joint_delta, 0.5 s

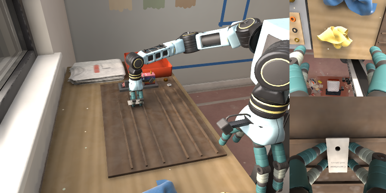R joints 56 53 -61 74 71 -85 -72, 529 -384 828, 0 0 -100, 4 100 0, 38, tips 18 -27 131, 19 27 131, -19 27 131, -19 -27 131. L joints 98 64 -78 114 -79 106 -38, 418 259 1071, 0 0 -100, 0 -100 0, 112, tips 19 66 131, 19 -66 131, -19 -66 131, -19 66 131. Torso joints 690. Base. Camera 704 509 1434, -20 -82 -54, -97 25 -1

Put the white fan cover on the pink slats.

R519516511526510465507483t500506499i500490497m500489497r500511497 L500500500500500500500500 B500500500
